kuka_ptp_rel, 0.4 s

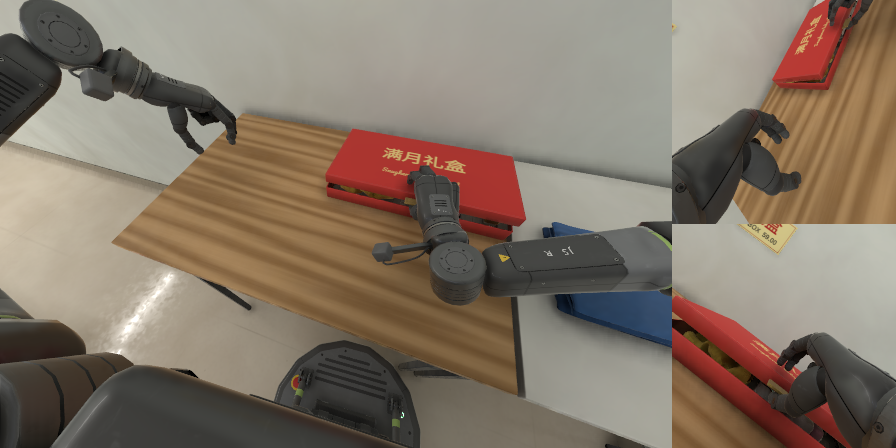R joints 98 34 -114 132 -9 -89 108, 504 -55 78, 68 12 -72, 71 12 69, 41, tips 15 19 124, 24 74 126, 7 74 126, -10 40 66, -21 39 60. L joints 109 79 -84 96 110 -73 -27, 484 384 164, 0 0 -100, -71 71 0, 52, tips 15 -13 124, 23 -81 126, 6 -80 125, -10 -40 66, -21 -39 60. Torso joints 187. Base. Camera 146 21 457, 53 16 -83, 24 -97 -4

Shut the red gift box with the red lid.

R: PTP_REL {A1 -1.50, A2 -0.17, A3 -0.89, A4 -0.69, A5 -2.60, A6 -0.29, A7 0.58}
R: GRIP(41.8)
R: SET_thumb({thumb_x 0.1, thumb_y -0.7, thumb_z -0.9})
R: SET_index({index_x 0.0, index_y 0.9, index_z -1.0})
R: SET_middle({middle_x 0.0, middle_y 1.3, middle_z -1.0})
